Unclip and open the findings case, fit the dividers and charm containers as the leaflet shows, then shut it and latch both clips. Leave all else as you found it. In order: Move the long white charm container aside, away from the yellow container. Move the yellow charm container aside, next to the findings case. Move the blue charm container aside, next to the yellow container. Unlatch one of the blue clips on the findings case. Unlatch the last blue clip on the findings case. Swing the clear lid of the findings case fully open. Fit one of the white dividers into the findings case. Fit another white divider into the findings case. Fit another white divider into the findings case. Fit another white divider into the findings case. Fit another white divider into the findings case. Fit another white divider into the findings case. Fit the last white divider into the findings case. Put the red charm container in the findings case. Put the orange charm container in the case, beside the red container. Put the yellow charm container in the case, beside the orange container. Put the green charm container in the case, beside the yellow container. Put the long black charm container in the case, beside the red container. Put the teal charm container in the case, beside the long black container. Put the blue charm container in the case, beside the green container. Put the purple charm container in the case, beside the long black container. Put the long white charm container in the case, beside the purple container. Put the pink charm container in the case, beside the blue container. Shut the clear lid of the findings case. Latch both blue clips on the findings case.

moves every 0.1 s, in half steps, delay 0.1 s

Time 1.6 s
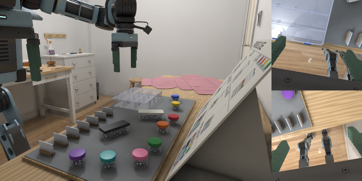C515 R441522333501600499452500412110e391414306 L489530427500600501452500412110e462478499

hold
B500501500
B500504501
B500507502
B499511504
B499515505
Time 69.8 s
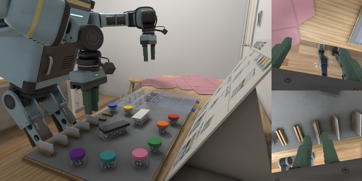C515 R466556383500600499456500410020e406472345 L517530505505600498456500410090e497470580

R500524500
R500514500
hold
R500500500
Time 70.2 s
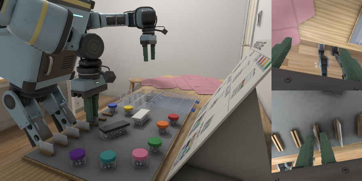C515 R467561383500600500456500410014e407474345 L517530505505600498456500410090e497470580

R500500500500500500486
hold
hold
hold
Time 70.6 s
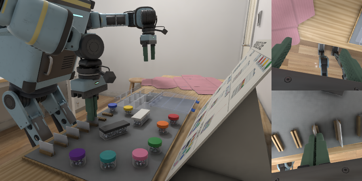C515 R467561383500600500456500410001e407474345 L517530505505600498456500410090e497470580

hold
hold
R500480500
R502458503
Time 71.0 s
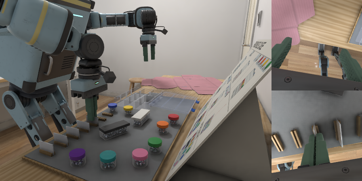C515 R466561383500600500456500410001e407474345 L517530505505600498456500410090e497470580

R516440515
R529438531e530470511
R552458551e562474522
R567486565e586486534
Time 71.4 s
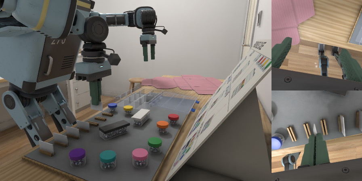C515 R471548388501600500456500410001e409470346 L517530505505600498456500410090e497470580

R573498571500502500500e592496542
R574498572e590496549
R572502572e586500554
R574500572e582502559
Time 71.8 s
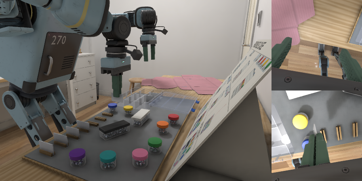C515 R488548405500600500455500411001e432468357 L517530505505600498456500410090e497470580

R576498571
R573500571499502498500
R568502567500502497500
R558508557
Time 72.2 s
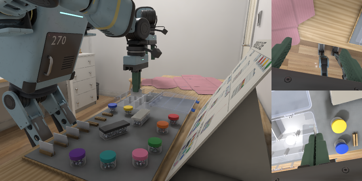C515 R502548419501600500455500411001e445469368 L517530505505600498456500410090e497470580

R540516538
R521518519
R507514507
hold
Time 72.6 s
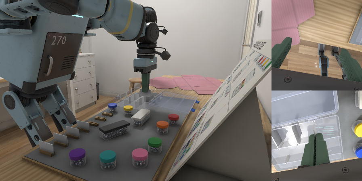C515 R509551426501600500455500411001e453473378 L517530505505600498456500410090e497470580

hold
hold
R502504496
R502510496497500500500
R502514499
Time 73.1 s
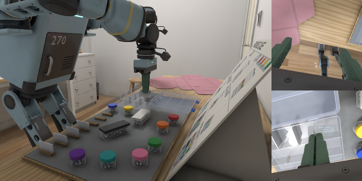C515 R510551426501600500455501411001e453473378 L517530505505600498456500410090e497470580

R501512502
R500508500
hold
R500500500
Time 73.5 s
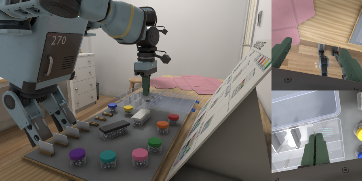C515 R510554426501600499455500411001e453474378 L517530505505600498456500410090e497470580

hold
R500502500
R500512500
R500522500
R500528500
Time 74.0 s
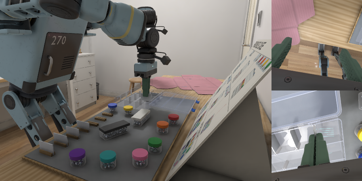C515 R510556426501600499455500411001e453476379 L517530505505600498456500410090e497470580

R500526500
R500520500
R500512500500500500515
R500506500
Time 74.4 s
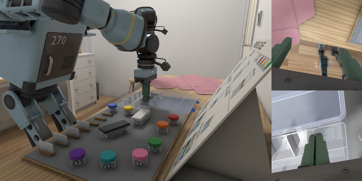C515 R510560426501600499455500411003e454478379 L517530505505600498456500410090e497470580

hold
hold
R500496500e501490502
R500476500
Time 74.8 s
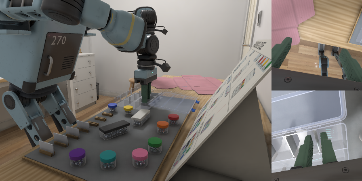C515 R510561426501600499455500411016e454478380 L517530505505600498456500410090e497470580

R495454494500500500510
R473450470
R449458446
R430476427501500502500
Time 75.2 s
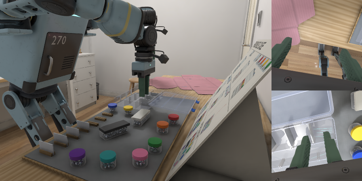C515 R506552422501600499455500411026e451473376 L517530505505600498456500410090e497470580

R424492419
R424500419501498502500e420490430
R421500419e412490433
R424500419e411494441
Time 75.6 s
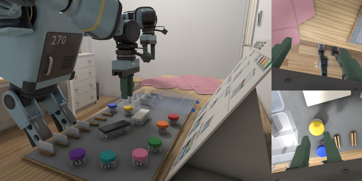C515 R490550404501600499456500410026e436470360 L517530505505600498456500410090e497470580

R421502419501500502500e404502446
R424500419e403502454
R424502419
R428504424
